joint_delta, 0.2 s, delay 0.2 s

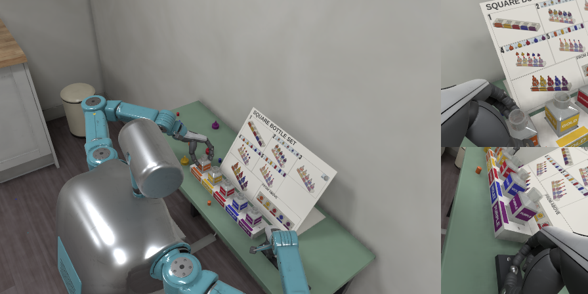R joints 104 71 -96 127 82 -49 9, 460 -210 6, 0 0 -100, 64 77 0, 4, tips 17 32 106, 19 59 108, 6 43 74. L joints 104 78 -87 134 72 -51 72, 478 210 79, 0 -48 -88, -100 1 0, 44, tips 16 -17 124, 21 -76 125, 4 -77 125. Torso joints 198. Base. Camera -148 -657 1092, 47 58 -66, 81 -59 6

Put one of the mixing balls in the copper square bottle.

R499500499500499501500496t500503498i500496498m500500495 L549529547501537384519512t499507500i500494500m500495500
